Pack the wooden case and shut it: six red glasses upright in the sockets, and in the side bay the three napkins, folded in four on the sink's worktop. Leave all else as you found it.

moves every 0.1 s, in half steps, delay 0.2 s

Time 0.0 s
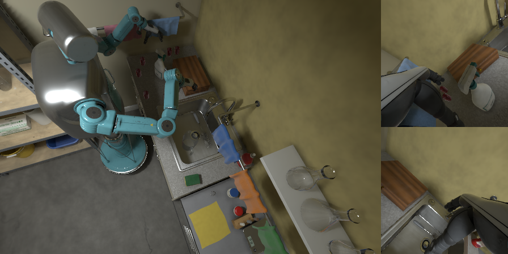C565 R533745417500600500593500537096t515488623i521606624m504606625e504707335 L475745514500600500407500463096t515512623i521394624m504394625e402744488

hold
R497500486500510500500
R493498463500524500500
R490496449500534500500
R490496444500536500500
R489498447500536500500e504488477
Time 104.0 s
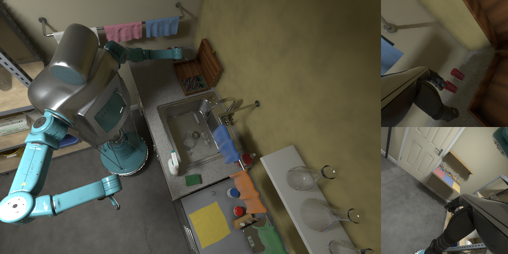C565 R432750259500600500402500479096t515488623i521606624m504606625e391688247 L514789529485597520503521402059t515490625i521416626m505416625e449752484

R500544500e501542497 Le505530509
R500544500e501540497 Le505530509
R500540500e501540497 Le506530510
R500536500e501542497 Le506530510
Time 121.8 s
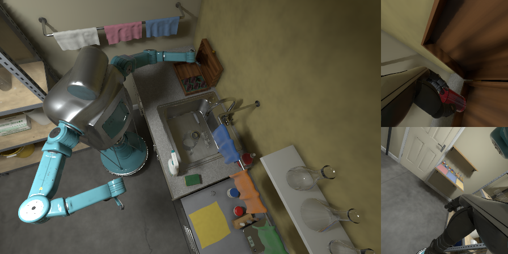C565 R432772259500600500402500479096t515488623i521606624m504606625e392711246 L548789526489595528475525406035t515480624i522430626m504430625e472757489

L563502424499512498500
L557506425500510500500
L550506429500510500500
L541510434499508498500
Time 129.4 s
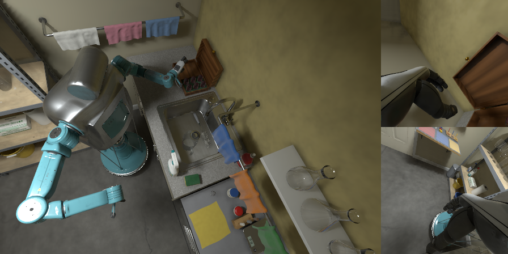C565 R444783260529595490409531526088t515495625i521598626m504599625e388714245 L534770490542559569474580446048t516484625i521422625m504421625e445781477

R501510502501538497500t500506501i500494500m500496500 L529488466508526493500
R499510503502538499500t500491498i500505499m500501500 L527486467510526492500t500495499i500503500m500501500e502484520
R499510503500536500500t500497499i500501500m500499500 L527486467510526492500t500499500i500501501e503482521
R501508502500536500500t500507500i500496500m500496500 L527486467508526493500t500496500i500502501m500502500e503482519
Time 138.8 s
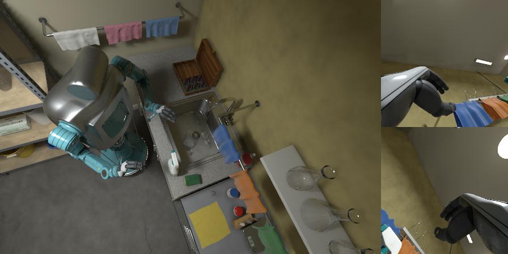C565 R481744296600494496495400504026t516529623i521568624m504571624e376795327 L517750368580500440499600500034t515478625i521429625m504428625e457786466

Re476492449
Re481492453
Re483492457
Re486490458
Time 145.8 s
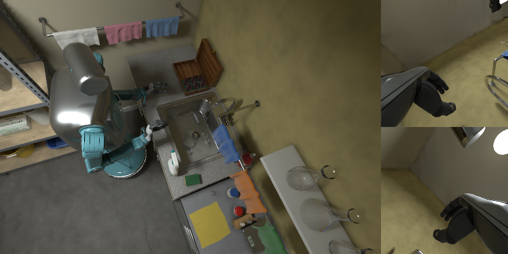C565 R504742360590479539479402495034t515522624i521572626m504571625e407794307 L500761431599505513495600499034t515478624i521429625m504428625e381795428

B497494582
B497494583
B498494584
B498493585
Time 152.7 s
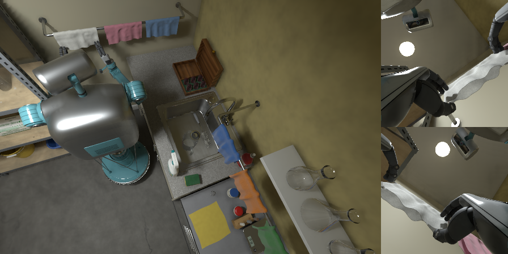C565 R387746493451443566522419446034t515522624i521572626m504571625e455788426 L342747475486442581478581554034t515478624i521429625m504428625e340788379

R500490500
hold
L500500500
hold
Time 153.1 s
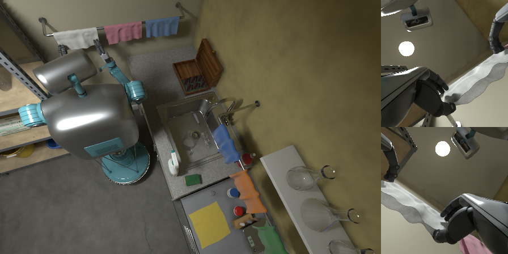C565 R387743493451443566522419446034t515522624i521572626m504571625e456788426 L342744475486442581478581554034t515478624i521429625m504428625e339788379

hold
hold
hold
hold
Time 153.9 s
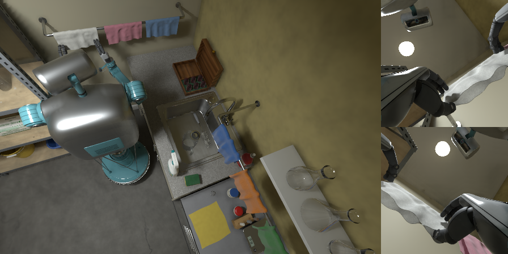C565 R387743493451443566522419446034t515522624i521572626m505571625e456788426 L342744475486442581478581554034t515478625i521429625m504428625e339788379

R497506504t500503500i500496500m500491500 L498506505t500497500i500504500m500509500
R497506504t500506500i500493500m500494500 L497506504t500494500i500507500m500506500
R498508505t500509500m500496500 L497508504i500505500m500505500
R498506505t499503500i500496500m500496500 L498506505i500504500m500504500
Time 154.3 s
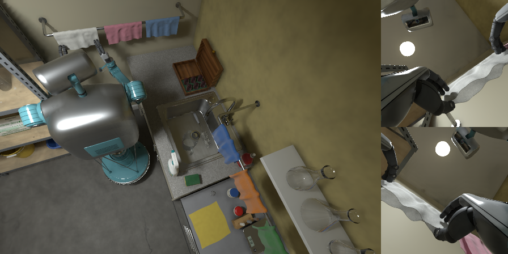C565 R386744494451443566522419446024t516527624i521566625m505566625e455788427 L341745476486442580478581555024t515473624i521434625m504434625e340787381

R497506504t499503500i500495500 L498506505t500497500i500505500m500505500
R497506504t500503500i500495500m500496500 L497506504t500496500i500505500m500505500
R499504503i500495500m500496500 Lt500496500i500505500m500505500
Rt500504500i500495500m500496500 Lt500496500i500505500m500505500
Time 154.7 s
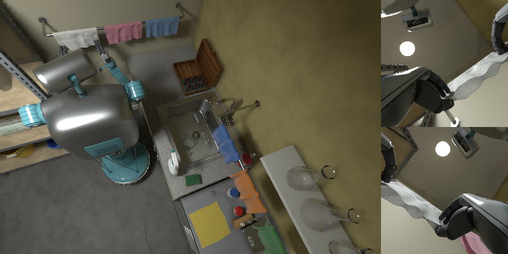C565 R386745495451443566522419446013t515533624i521561625m505560625e454787428 L341746477486442580478581555014t515469624i521440625m504440625e340787382

Rt500504500i500495500m500496500 Lt500496500i500505500m500505500
Rt500504500i500495500m500495500 Lt499496500i500505500m500505500
Rt500504500i500494499 Lt499495500i500506499m500505500
Rt500504500i500494499m500495500 Lt500495500i500506499m500505500
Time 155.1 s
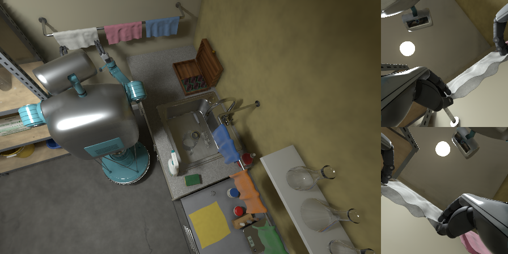C565 R386746495451443566522419446003t515537624i521554626m505556625e454787428 L341747477486442580478581555003t516464624i521446626m504446625e340787382

Rt500505500m500495500 Lt500495500m500505500
Rt500506500m500495500 Lt500493500
Rt501508498i500495498m500499499 Lt501490497i499506498m500503498
Rt502520493i498487495m500495497 Lt503477491i498514494m501508495
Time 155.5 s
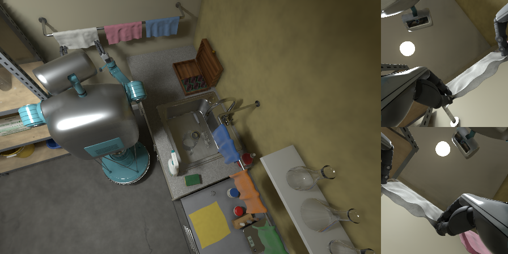C565 R386746495451443566522419446000t515539625i521551626m505550626e454787428 L341747477486442580478581555000t515462626i522449626m504451626e340787382

Rt504531485i497479490m500490494 Lt504466483i497522489m501512492
Rt504535482i497476488m501488494 Lt505464482i496524488m501513493
Li495522488
Rm503492495 Li496523488
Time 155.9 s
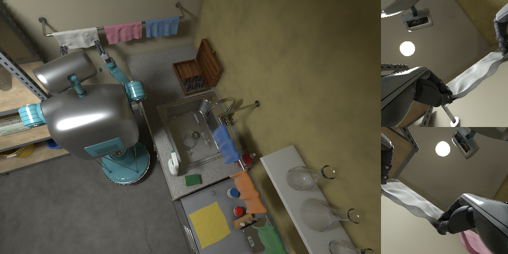C565 R386746495451443566522419446000t514541625i520550625m504549625e454787428 L341747477486442580478581555000t515460625i523451625m505452626e340787382

hold
Rm502492495
hold
hold
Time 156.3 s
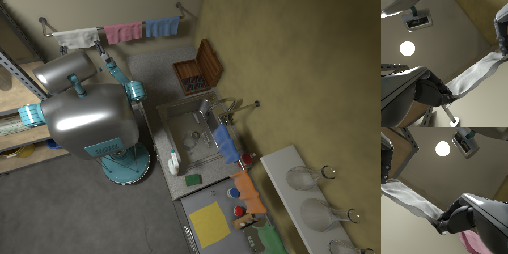C565 R386746495451443566522419446000t516542625i522549625m506548625e454787428 L341747477486442580478581555000t515460625i522451625m504453626e340787382

hold
hold
hold
hold
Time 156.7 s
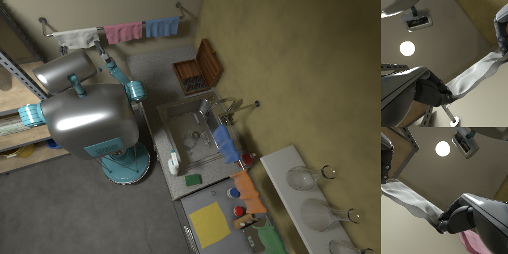C565 R386746495451443566522419446000t516540625i522549625m507547624e454787428 L341747477486442580478581555000t515460625i522451625m504453626e340787382

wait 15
R502498492496500497500 L503498494495500498500
R506496483489500497500 L507494484486502496500
R512492473482500492500 L510490472480502493500
R516486463476500490500 L511484462476504493500
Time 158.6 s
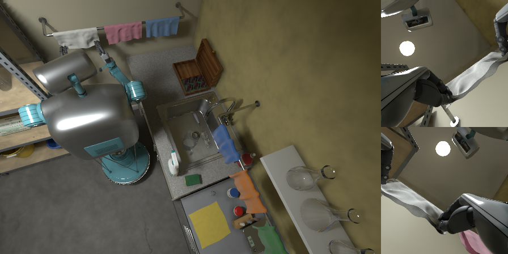C565 R386746495451444566521418446000t516540625i522549625m507547624e455788427 L341747477486443581479582554000t515460625i522451625m504453626e340787381

R521480459471500489500 L513478458470504491500
R520474457468498488500 L514472456469502490500
R516468459471498489500 L515466457471502489500
R516466463476500490500 L514464463474502489500
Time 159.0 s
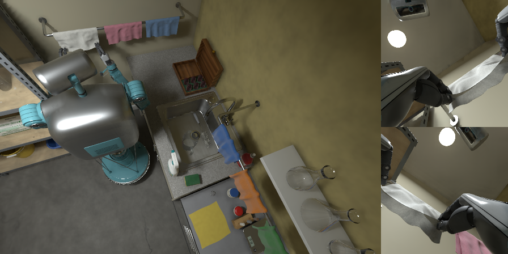C565 R389744488448459575516409461000t516540625i522549625m507547624e463793415 L343744470485459590485591538000t515459625i522450625m504453626e341793366

R514470472479500491500 L511468471479500491500
R511474478483500494500t504535482 L508472477483500494500
R506480483488500495500 L506480483488500495500
R505486488491500496500 L504486486491500496500
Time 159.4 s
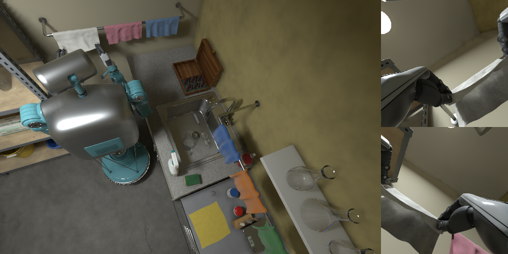C565 R392738481445479581508402480000t516540625i522549625m507547624e466796402 L346738463484479596492598520000t515459625i522450626m504453626e348796354

hold
hold
R500500500
hold
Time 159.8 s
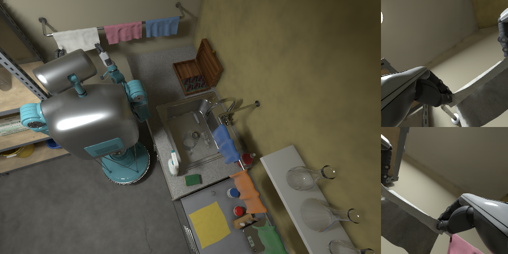C565 R393735478444486582505401487000t516540625i522549625m507547625e465797397 L347735460483487598495599513000t515459625i522450626m504453626e352796351

L500498500
Le487500501
Le473500501
Le465500499
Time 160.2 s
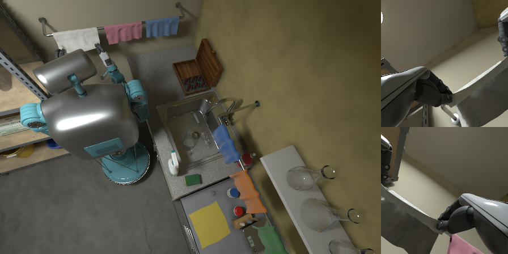C565 R393735478444486582505401486000t516540625i522549625m507547625e465797397 L347735460483486598495599513000t515459625i522450626m504453626e352796352

Le462498501
Le457496501
Le451494502
Le446490505
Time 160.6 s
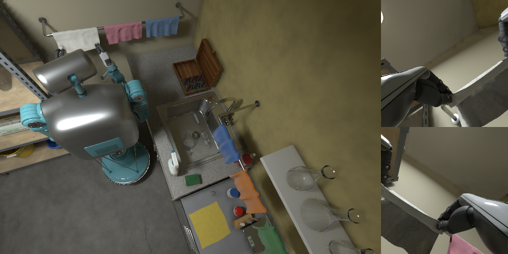C565 R393735478444486582505401486000t516540625i522549625m507547625e465797397 L347735460483486598495599513000t515459625i522450626m504453626e346796352

L500500500e438486507
Le431482511
Le424476515
Le419468520
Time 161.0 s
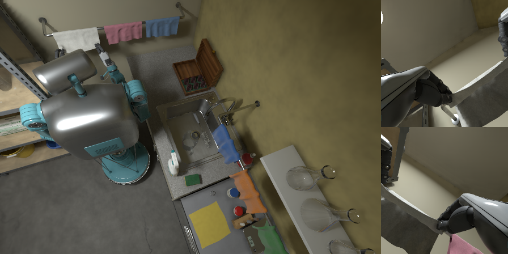C565 R393735478444486582505401486000t516540625i522549625m507547625e465797397 L347735460483486598495599513000t515459625i522450626m504453626e330793353

Re506498506 Le436470517
R498498501e516498516
Re525496525
Re530496529
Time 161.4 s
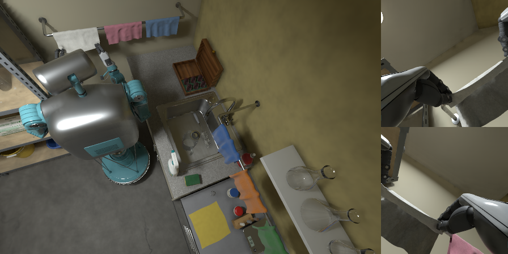C565 R393735478444486582505401486000t516540625i522549625m507547625e465797397 L347735460483486598495599513000t515459625i522450626m504453626e319789356

Re534494532
Re536490537
Re540486544 L500500500
Re544482551
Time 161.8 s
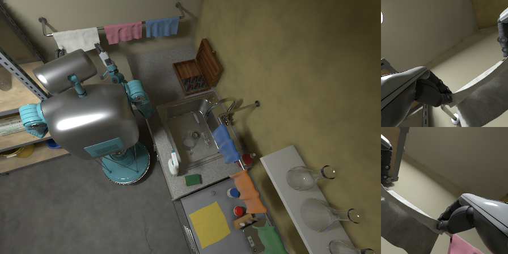C565 R393735478444486582505401486000t516540625i522549625m507547625e471796403 L347735460483486598495599513000t515459625i522450626m504453626e318788356

Re546476559
Re546468566
Re543462570
Re536460565 L500498500497500499500
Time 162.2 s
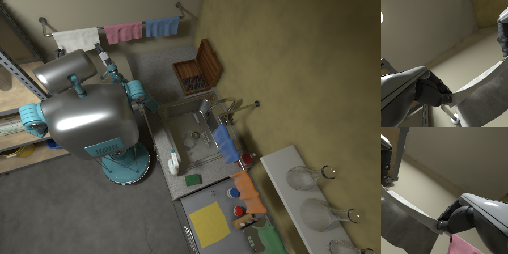C565 R393735478444486582505401486000t516540625i522549625m507547625e480792414 L347735460483486598495599513000t515459625i522450626m504453626e318788356

R501494502495500498500e520474537 L499494503494500497500
R499488503489498497500 L497488504491502496500
R499480503483496494500 L497482502485504494500
R498474505479494491500 L495476503479506491500e513506507
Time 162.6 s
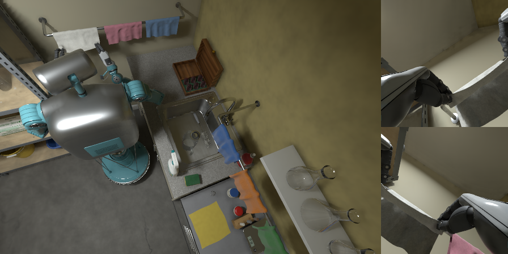C565 R393734479444488582505401489000t516540625i522549625m507547625e487785426 L347734460483489598496599510000t515459625i522450626m504453626e319789356

R499470507479494491500 L496470505478506489500
R499470507477494492500 L497470506479506491500
R498476505480496493500 L497476506480504493500
R497482504483496494500 L497482504483504494500
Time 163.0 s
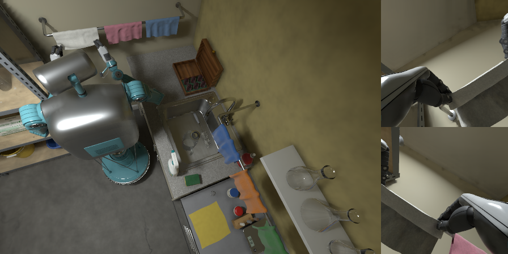C565 R393729480441504581499400504000t516541625i522549625m507548625e486785427 L346729461487504599503600496000t515459625i522450626m504453626e321789358

R499486503488496495500 L499488503488504495500
R499490503491498496500 L501490502491502496500
hold
R500498500
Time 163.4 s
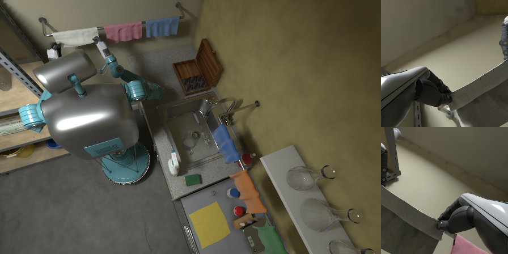C565 R392726481439515578495401514000t516541625i522549625m507548625e487780434 L346726462490515598506599485000t515459625i522450626m504453626e314784364

hold
hold
hold
B494500500
B481500500
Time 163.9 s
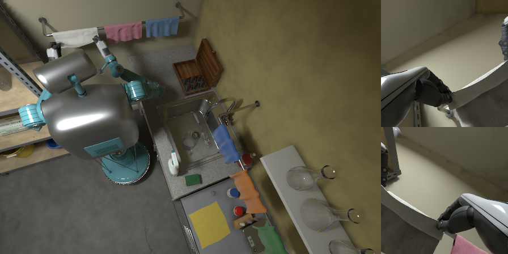C565 R392726481439516578494401516000t516541625i522549625m508548625e487779435 L346726462490517598507598484000t515459625i522450626m504453626e313783365

B466500500
L504496491 B454500500
B446500500
B443500501
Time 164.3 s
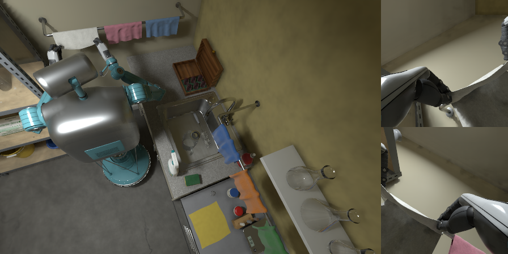C565 R395726475439517578494402516000t516541625i522549625m508548625e490779428 L348726456490517598507598484000t515459625i522450626m504453626e316783358

B444500501
B450500500
B460500500
B473500500
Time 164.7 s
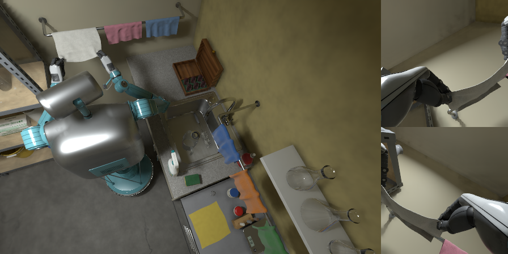C565 R404726451439516578494401516000t516541625i522549625m508548625e499779406 L358726432490517598507598484000t515459625i522450626m504453626e325783335

B488500500
hold
hold
hold
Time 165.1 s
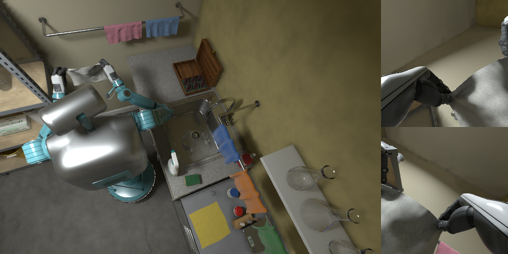C565 R410725438439516578494401516000t515541625i522549625m508548625e504779394 L363725420490516598507599484000t515459625i522450626m504453626e330783323

hold
hold
hold
hold
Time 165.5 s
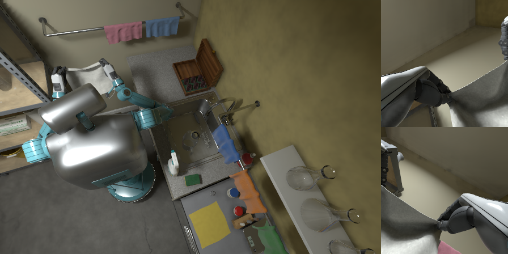C565 R409726440439516578494401516000t515541625i522549625m508548625e503779395 L363726421490517598507598484000t515459625i522450626m504453626e330783324

hold
hold
hold
hold
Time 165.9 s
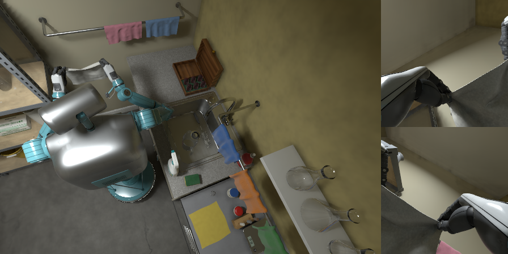C565 R409726439439516578494401516000t515541625i522549625m508548625e504779394 L363726421490517598507598484000t515459625i522450626m504453626e330783323

hold
hold
hold
hold
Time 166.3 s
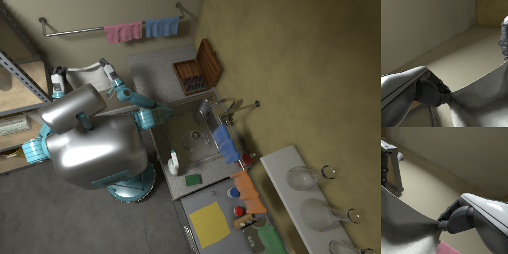C565 R409726439439516578494401516000t515541625i522549625m508548625e504779394 L363726421490517598507598484000t515459625i522450626m504453626e330783323

hold
hold
hold
hold
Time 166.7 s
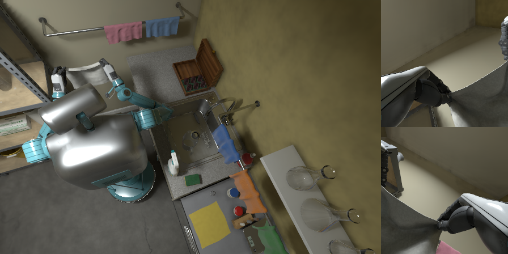C565 R409726439439516578494401516000t515541625i522549625m508548625e504779394 L363726421490517598507598484000t515459625i522450626m504453626e330783323

hold
hold
hold
hold
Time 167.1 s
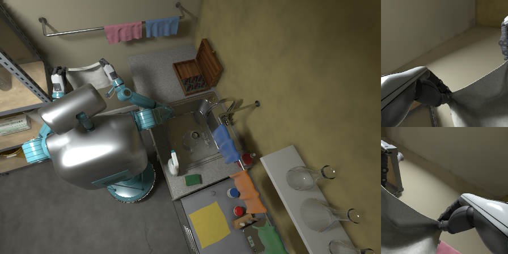C565 R409726439439516578494401516000t515541625i522549625m508548625e504779394 L363726421490517598507598484000t515459625i522450626m504453626e330783323

hold
hold
hold
hold
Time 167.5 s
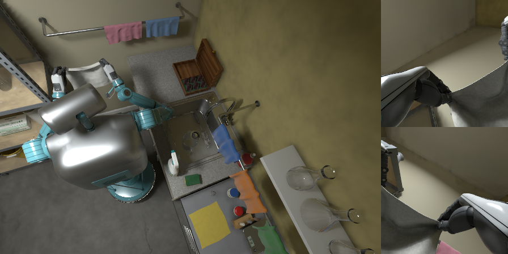C565 R409726439439516578494401516000t515541625i522549625m508548625e504779394 L363726421490517598507598484000t515459625i522450626m504453626e330783323

hold
hold
hold
hold
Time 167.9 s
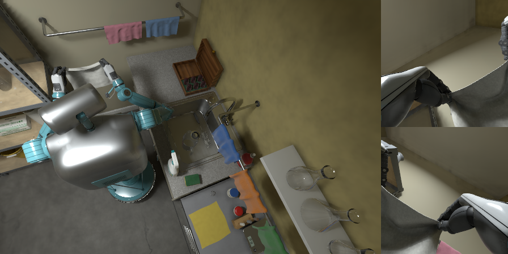C565 R409726439439516578494401516000t515541625i522549625m508548625e504779394 L363726421490517598507598484000t515459625i522450626m504453626e330783323

hold
hold
hold
hold
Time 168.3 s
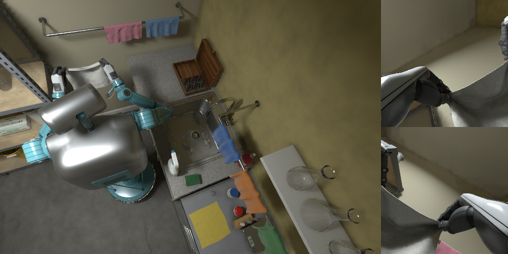C565 R409726439439516578494401516000t515541625i522549625m508548625e504779394 L363726421490517598507598484000t515459625i522450626m504453626e330783323

hold
hold
R500502500 L500502500
Re503494489 Le506494490
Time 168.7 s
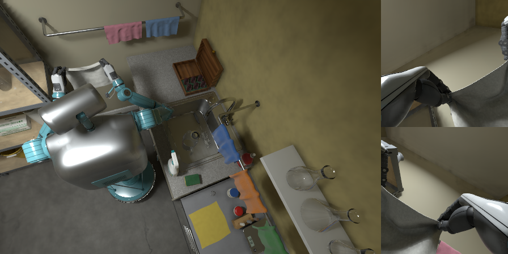C565 R409726439439516578494401516000t515541625i522549625m508548625e504779394 L363726421490517598507598484000t515459625i522450626m504453626e330783323

Re505488481 Le509488483
Re505484476 Le512484477
Re506484474 Le516484475
Re507480471 Le517480472
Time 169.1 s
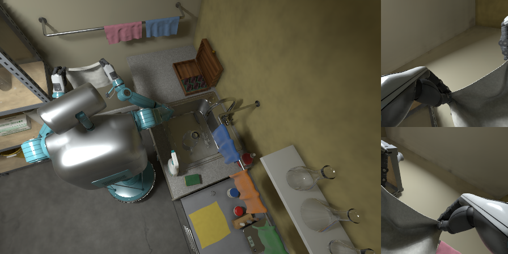C565 R409726439439516578494401516000t515541625i522549625m508548625e504778393 L363726421490517598507598484000t515459625i522450626m504453626e331782322

Re506476469 Le520476470
R500502500e507474467 Le522474470
Re504472466 L500502500e525472470
Re502470467 Le525472470
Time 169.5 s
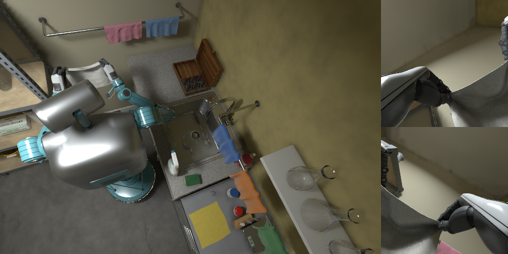C565 R409726439439516578494401516000t515541625i522549625m508548625e505773387 L363726421490517598507598484000t515459625i522450626m504453626e334778316

Re503470469 Le526470472
Re502468471 Le525470475
R500500500e503468476 L500500500e524468477
Re503468480 Le517470481
